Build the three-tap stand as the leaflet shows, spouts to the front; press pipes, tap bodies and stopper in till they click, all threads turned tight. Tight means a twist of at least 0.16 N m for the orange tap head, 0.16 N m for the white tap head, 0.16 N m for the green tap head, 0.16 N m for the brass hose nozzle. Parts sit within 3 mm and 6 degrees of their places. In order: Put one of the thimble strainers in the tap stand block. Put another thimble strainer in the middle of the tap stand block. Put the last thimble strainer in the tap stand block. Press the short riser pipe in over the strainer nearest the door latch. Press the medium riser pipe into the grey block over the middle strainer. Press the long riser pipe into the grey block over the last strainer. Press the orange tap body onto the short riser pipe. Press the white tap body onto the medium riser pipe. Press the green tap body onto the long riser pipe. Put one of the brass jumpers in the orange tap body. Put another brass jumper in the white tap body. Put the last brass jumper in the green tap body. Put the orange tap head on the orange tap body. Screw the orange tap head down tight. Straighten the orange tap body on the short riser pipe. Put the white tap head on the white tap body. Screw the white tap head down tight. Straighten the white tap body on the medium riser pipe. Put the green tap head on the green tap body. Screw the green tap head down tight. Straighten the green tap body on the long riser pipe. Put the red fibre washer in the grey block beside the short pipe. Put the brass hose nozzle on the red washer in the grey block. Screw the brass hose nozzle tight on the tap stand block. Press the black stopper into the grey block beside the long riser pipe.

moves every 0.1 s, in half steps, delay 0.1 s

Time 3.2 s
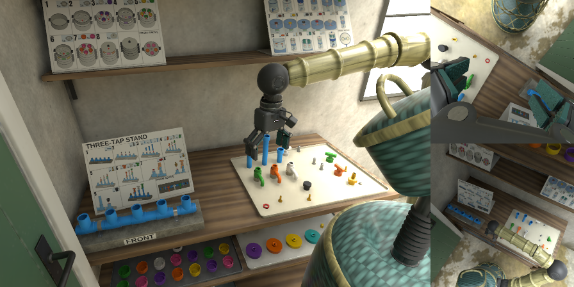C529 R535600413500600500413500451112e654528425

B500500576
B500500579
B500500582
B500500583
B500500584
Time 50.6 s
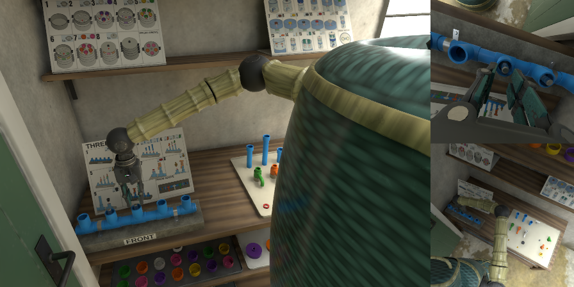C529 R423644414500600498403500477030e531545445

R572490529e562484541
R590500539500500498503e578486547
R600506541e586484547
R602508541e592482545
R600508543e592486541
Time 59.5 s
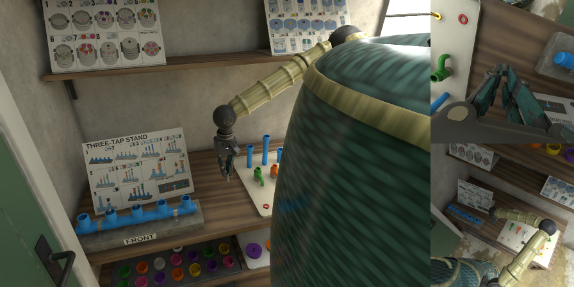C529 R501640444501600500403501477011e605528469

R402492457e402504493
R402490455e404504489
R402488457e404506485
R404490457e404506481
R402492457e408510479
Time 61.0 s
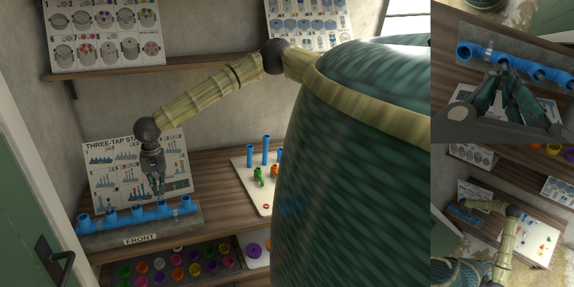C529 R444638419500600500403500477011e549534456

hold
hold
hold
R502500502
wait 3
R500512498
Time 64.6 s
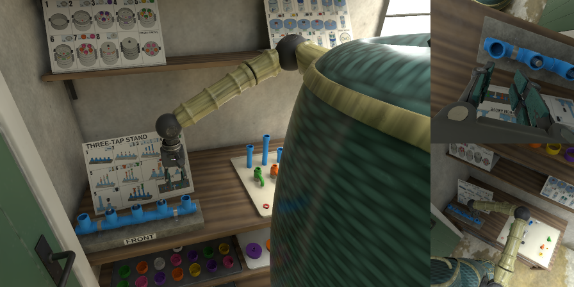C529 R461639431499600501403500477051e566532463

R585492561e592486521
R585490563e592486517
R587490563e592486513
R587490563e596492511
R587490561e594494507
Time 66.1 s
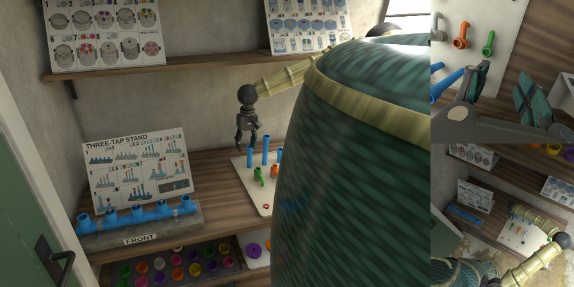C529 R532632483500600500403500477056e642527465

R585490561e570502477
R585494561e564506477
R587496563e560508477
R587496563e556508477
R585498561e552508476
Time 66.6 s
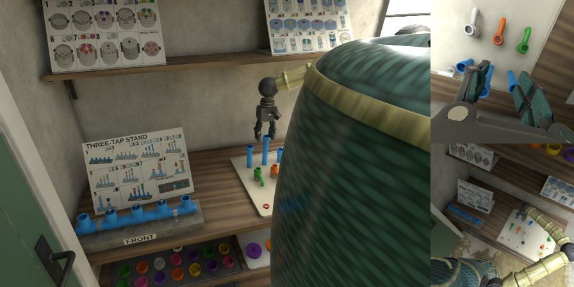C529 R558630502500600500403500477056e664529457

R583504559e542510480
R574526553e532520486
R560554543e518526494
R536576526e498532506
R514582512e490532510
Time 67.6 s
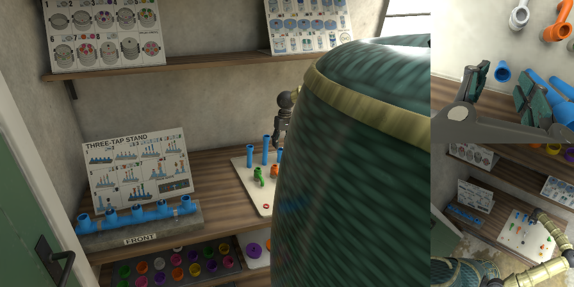C529 R579652517500600500403500477056e669539456

R498498498
hold
hold
R498498498
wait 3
R498516500
R500532500498502500500
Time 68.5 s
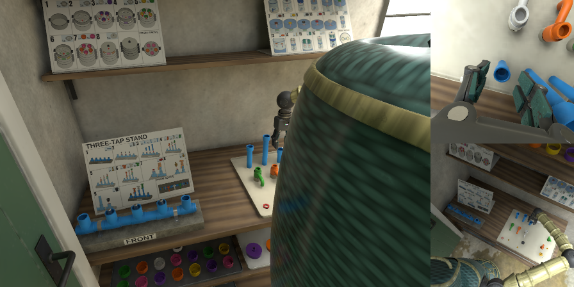C529 R579651517500600500403500477056e669539456

R500540498
R498538498500500500500e494518504
R498534500e498520502
R500528500
R500516500
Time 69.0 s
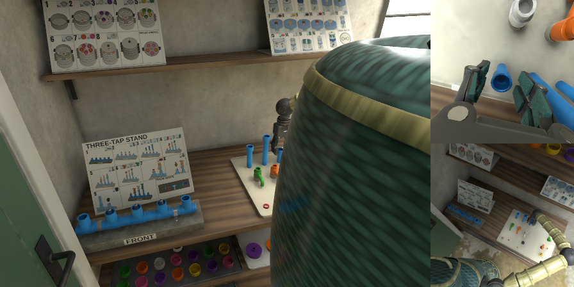C529 R579661517500600499403500477056e666544458

hold
hold
R500498498500500500460
R500498498500500500460
R500500498500500500460
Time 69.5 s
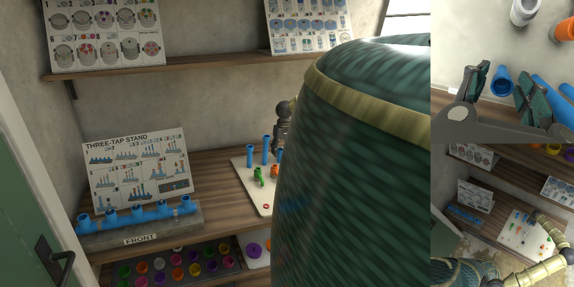C529 R579663517500600500403500477052e665545458

R498500498500500500468
hold
hold
R500500500
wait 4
R500472500
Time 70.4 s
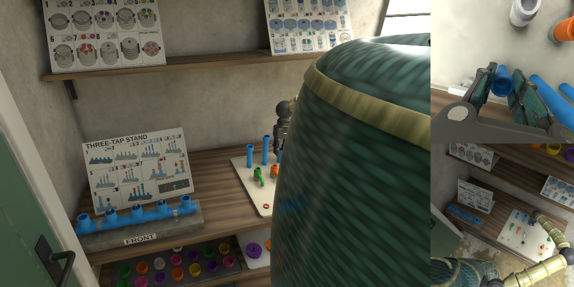C529 R579663517500600499403500477031e665544458

R498444498
R494420492e522468486
R492410482500500500500e524468484
R486402474e524460482
R478402464e520462484
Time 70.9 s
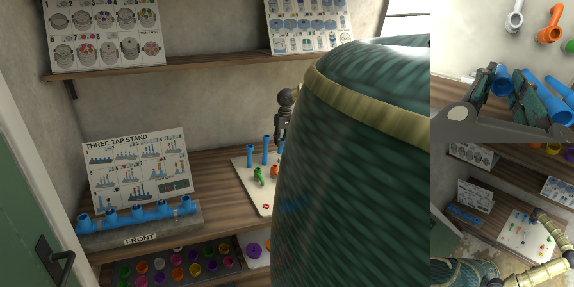C529 R578643513500600500403500477031e671536455

R463418446
R449442428
R439470415
R431488413e470488514
R423496417e460494520
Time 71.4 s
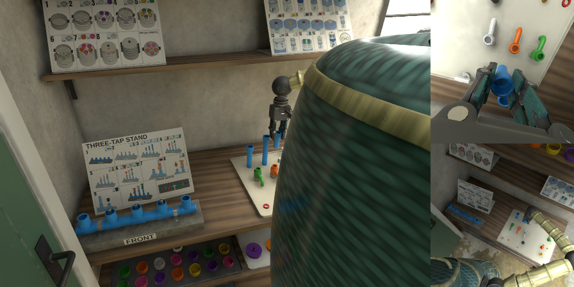C529 R566629497500600500403500477031e671528453

R417498423e446494525
R411500431e432488529
R405500437e422488531
R401498443e414494531
R400498449e410494529
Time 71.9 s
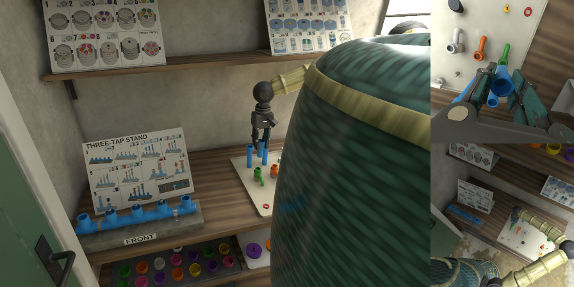C529 R543629477500600500403500477031e655526460

R400500453e408492525
R398498455e404496523
R396498455e402496519
R396498455e400498515
R398500455e398502511
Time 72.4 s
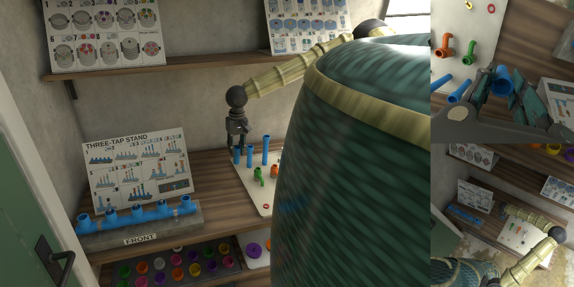C529 R515629465500600500403500477031e629524467

R398498457e398502507
R398498455e398506503
R398500455e400508499
R398500455e396504493
R398498455e398504489
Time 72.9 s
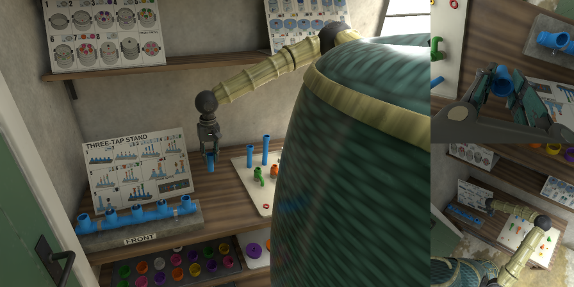C529 R487629452500600499403500477031e600525469

R400498455e400508485
R400500453e400510481
R400500449e400512477
R402498447e402512473
R404498447e406510469
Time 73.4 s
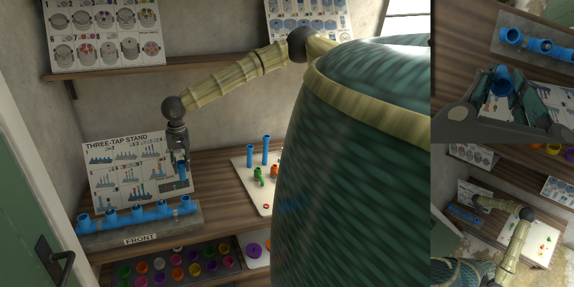C529 R460629439501600499403500477031e572527464

R405498445e406514465
R405500443e408514461
R405500443e408516457
R405498445e410516453
R407498445e412518449
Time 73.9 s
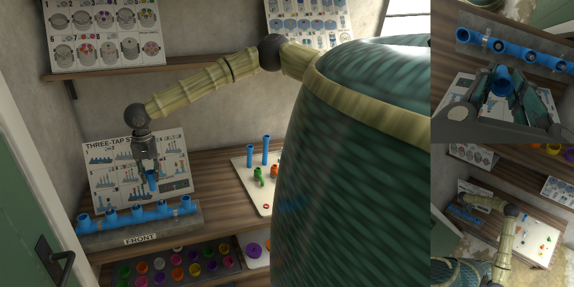C529 R431629423501600500403500477031e541532451

R407500443e415520445
R407502445e417522441
R408502447e419522437
R416506451e429524439
R438512463e446520451
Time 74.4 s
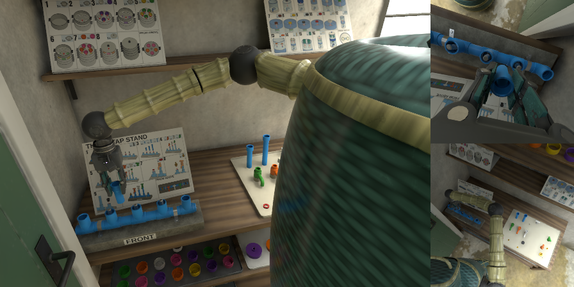C529 R408629409501600499403500477031e523537438

R462516478e464518468
R484510492e486514488
Re496504498
hold
hold
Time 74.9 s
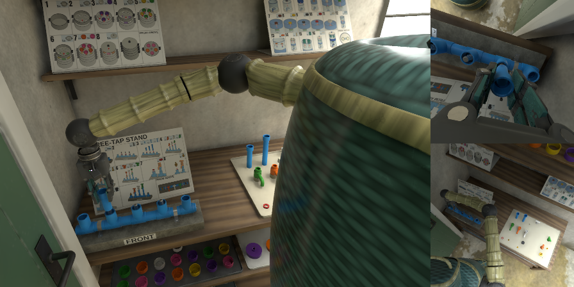C529 R401632405500600500403500477031e514541430

hold
hold
hold
R502500502
hold
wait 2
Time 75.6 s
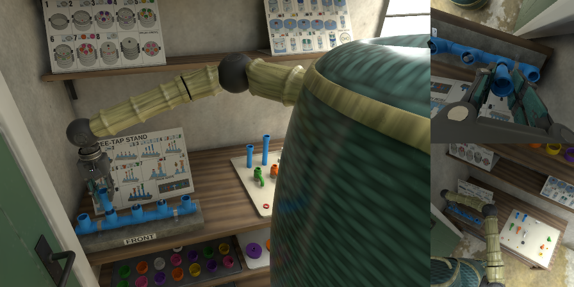C529 R401632405500600500403500477031e514541430

R500514500
R500528500502500500500
R498532498
R500528498
R500524500e498522500
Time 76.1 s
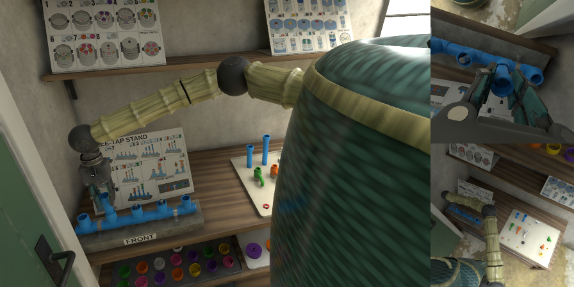C529 R401638405500600501403500477031e513543429

R500522500
R500514500
hold
hold
R500504500
hold
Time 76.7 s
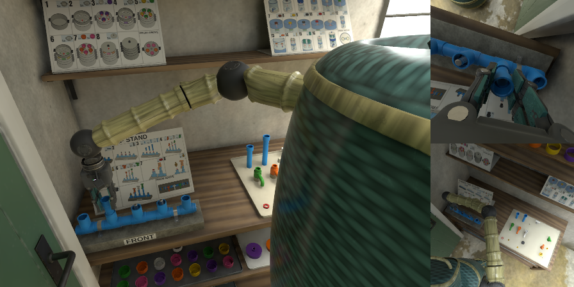C529 R401641405500600500403500477031e513546429

R500510500
R500516500
R500520500
R500524500
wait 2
R500518500
R500512500
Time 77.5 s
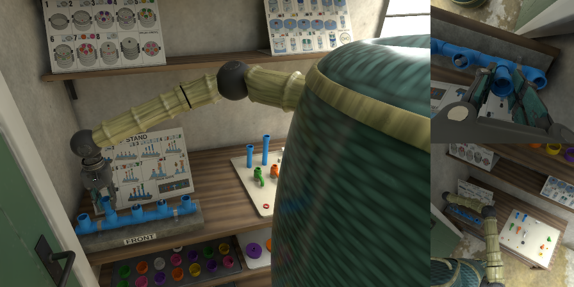C529 R401641405500600501403500477031e513546429

hold
hold
R500512500500500500521
hold
hold
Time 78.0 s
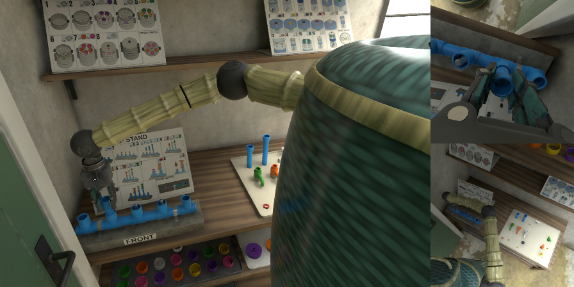C529 R401641405500600500403500477036e513546429

hold
hold
hold
hold
R500484500
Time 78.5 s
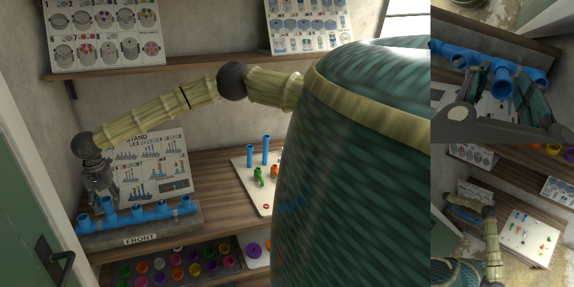C529 R401642405500600500403500477052e513546429

R500466500e506482504
R500454500e504478504
R504452502e508472506
R522462516e524474522
R544476530e542476538
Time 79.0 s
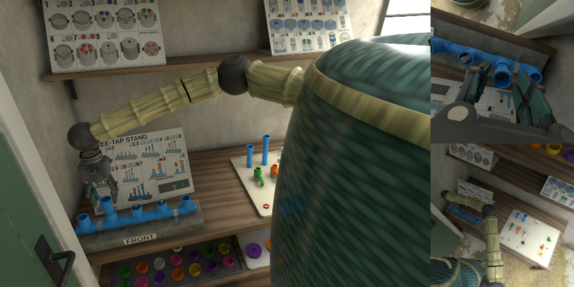C529 R401633405500600501403500477052e516540432

R566486551e558476553
R579496561500500500504e571480561
R585502563e577482561
R585504561e577488557
R585504563e580488553
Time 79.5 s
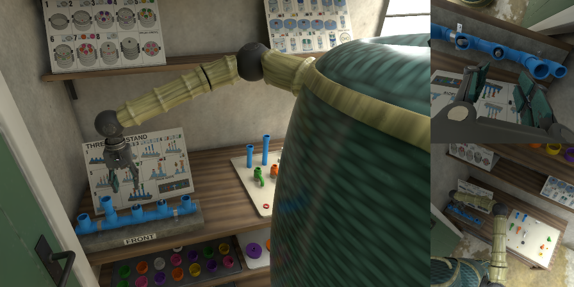C529 R421631420499600501403499477056e535534447

R585504563e580490549
R585504563e582490545
R585506563e582490541
R585506563e582490537
R585504563e584496535
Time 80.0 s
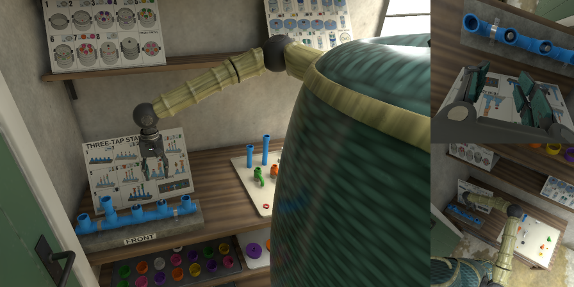C529 R444632437499600501403499477056e558531459

R585504563e584496531
R585504563e582496527
R583504563e580496523
R583504563e584498521
R583504561e582496517
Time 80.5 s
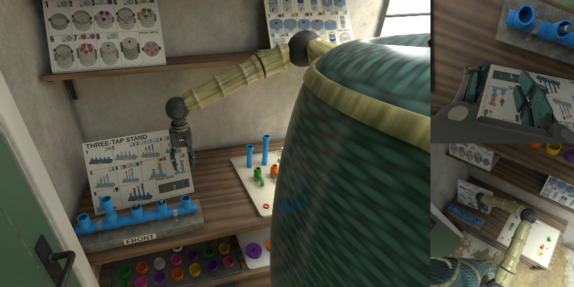C529 R465633453499600501403499477056e577530466

R585504563e580496513
R585506561e582500511
R585504563e582504509
R583504563e580500505
R583504563498500498500e578502503
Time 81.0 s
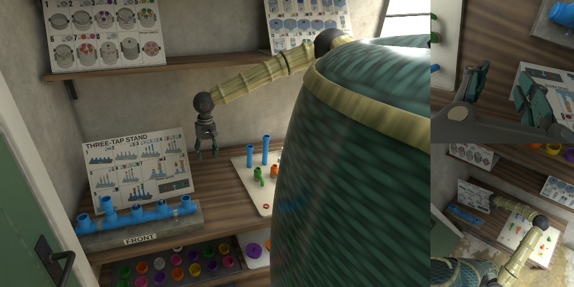C529 R491634472499600501403499477056e605530470

R585504561e576504501
R585504563e574506499
R583506563e574504495
R583504563e572504493
R583504561e570504491
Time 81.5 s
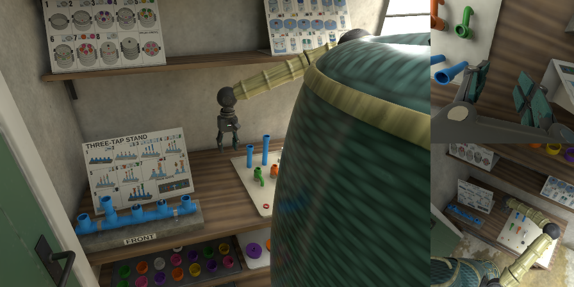C529 R514636489500600500403500477056e625531469

R583504561e564506491
R577508557e556508491
R568510551e548506490
R550514536e532512494
R530516522
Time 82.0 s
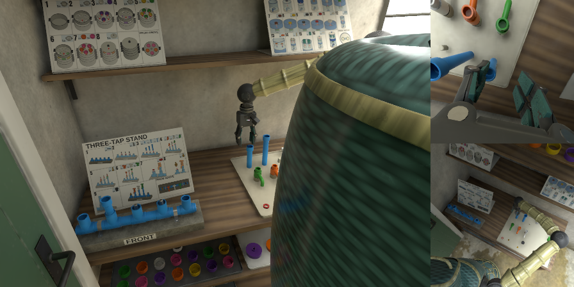C529 R533638504500600499403500477056e638533467

R514512510
hold
hold
hold
hold
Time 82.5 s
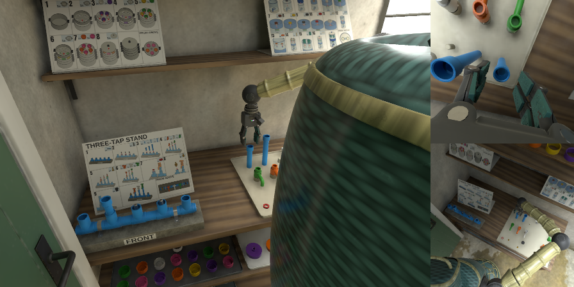C529 R538640507500600500403500477056e641535466

hold
R498500498
hold
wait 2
R502516500
R502532500
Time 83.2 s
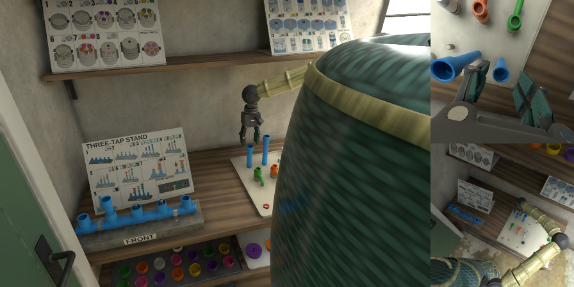C529 R537640507500600500403500477056e640535467

R502540500
R500538500
R500534500e500524502
R500528500e498520502
R500516500
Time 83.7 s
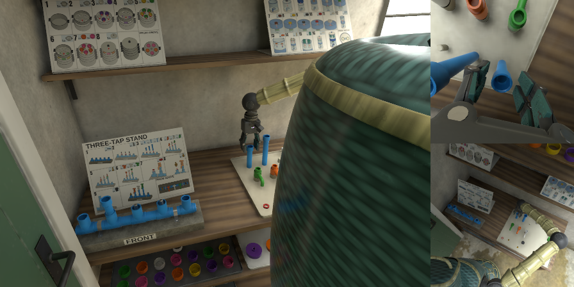C529 R538651507500600499403500477056e638540468

hold
hold
R500498498500500500460
R500500500500500500460
R498500500500500500460
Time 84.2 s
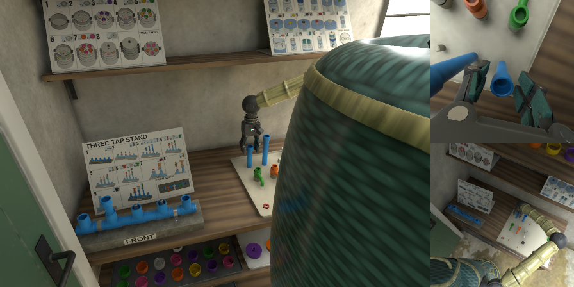C529 R538652507500600500403500477042e638540468

R498500498500500500469
hold
hold
R500500500
hold
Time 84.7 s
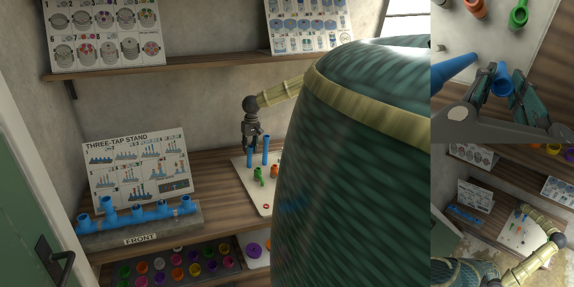C529 R538652507500600500403500477031e638540468

hold
R500472500
R496448496e508476496
R474442478e498474498
R448456456e480478502
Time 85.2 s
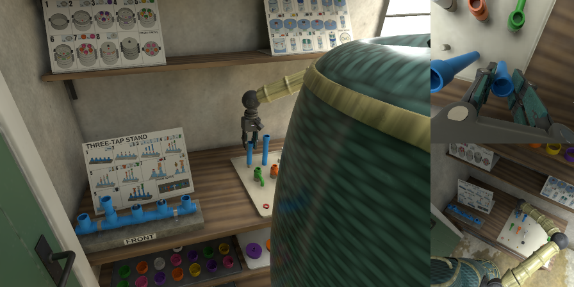C529 R537645506500600500403500477031e639537467

R429466443e456480508
R421476435e444484509
R419480431500500500500e442480507
R419480429e436488507
R417478431e436486505
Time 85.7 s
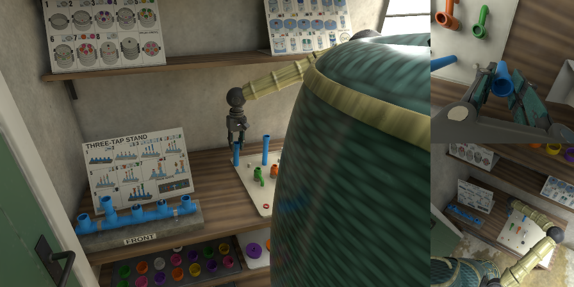C529 R515637488500600500403500477031e624531469

R417480433e434484503
R419482431e430486501
R419480431e428492501
R419480431e428492499
R419480433e422490495
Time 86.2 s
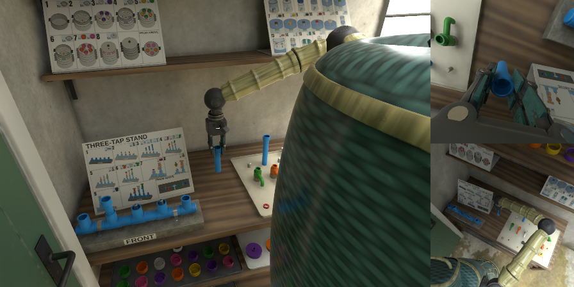C529 R493631469500600500403500477031e604528469

R419482433e420488491
R417480431e420490489
R419480431e420492487
R421480431e422494485
R419480431e418494481
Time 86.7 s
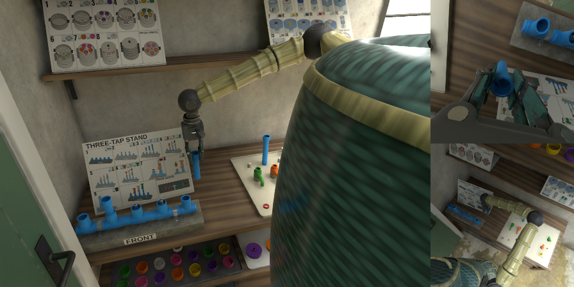C529 R471626450500600500403500477031e582525466

R419480431e416494477
R419480431e420494475
R419480431e418494471
R419482431e414498467
R419482431e418500465
